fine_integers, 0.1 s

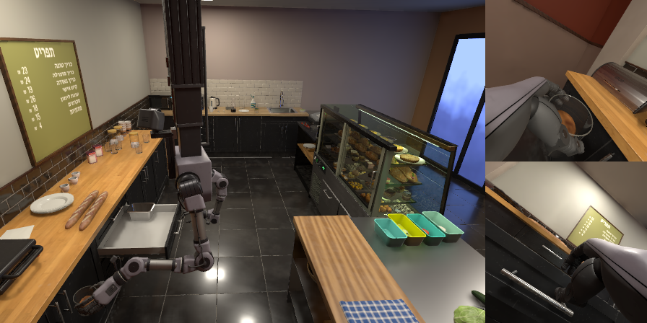R 23 -342 90, 79 -22 -58, 55 -15 82, 34, tips 15 22 124, 23 72 125, 5 71 125, -13 72 121, -33 72 110. L 525 402 305, 80 -33 -50, -38 -93 0, 78, tips 15 0 124, 25 -92 126, 5 -93 125, -15 -91 122, -36 -86 109. Base. Camera 182 1371 1287, -31 -87 -39, -95 33 2
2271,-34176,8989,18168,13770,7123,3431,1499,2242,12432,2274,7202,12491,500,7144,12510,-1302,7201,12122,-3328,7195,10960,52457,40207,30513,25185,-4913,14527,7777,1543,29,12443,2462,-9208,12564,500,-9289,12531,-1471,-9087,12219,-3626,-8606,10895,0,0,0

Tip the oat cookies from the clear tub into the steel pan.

2326,-34151,8958,18158,13750,7131,3443,1494,2219,12433,2233,7247,12546,500,7191,12572,-1347,7197,12119,-3383,7201,10962,52485,40236,30606,25207,-4906,14518,6261,1601,-1226,12508,2459,-8561,12626,500,-8986,12523,-1571,-8988,12208,-3591,-8616,10892,-15,2,-3
